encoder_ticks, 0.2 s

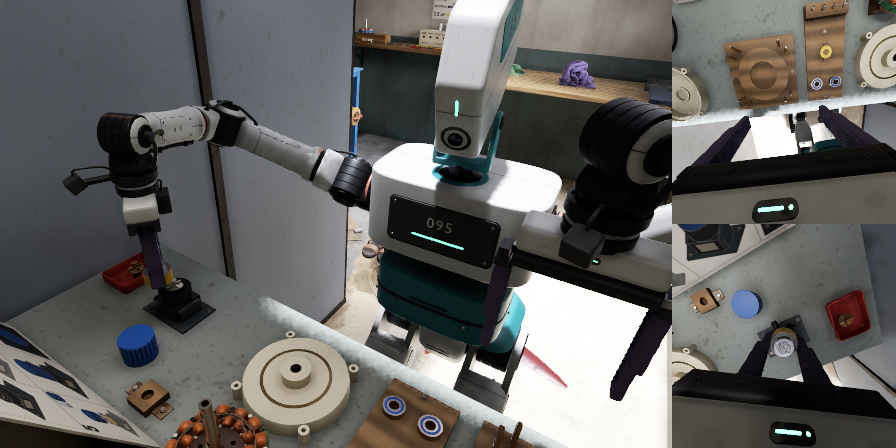R joints 137 60 -121 86 -69 102 -124, 454 -409 101, 1 -1 -100, -56 -83 0, 47. L joints 154 39 -123 96 137 -99 46, 382 220 198, 0 0 -100, 0 -100 0, 128. Torso joints 197. Base. Camera 805 194 574, -73 -46 -51, -54 84 2
3604,2727,672,3025,1258,3208,642,47,3805,2488,644,3138,3610,918,2573,128,197,0,0,2048

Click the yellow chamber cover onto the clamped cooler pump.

3623,2748,672,3073,1268,3220,673,37,3805,2488,644,3137,3610,918,2573,128,196,0,0,2048
